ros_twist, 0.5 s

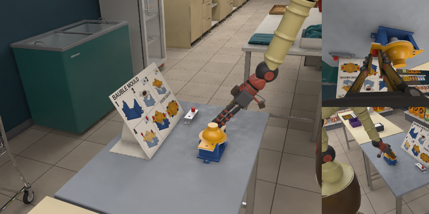R 585 78 104, 61 14 -78, -22 97 0, 18. Camera 315 1196 746, 38 -81 -45, -91 -40 -6

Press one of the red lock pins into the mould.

twist: {linear: {x: -0.001, y: -0.002, z: -0.002}, angular: {x: 0.00, y: 0.00, z: 0.00}}
gripper: {position: 0.009}
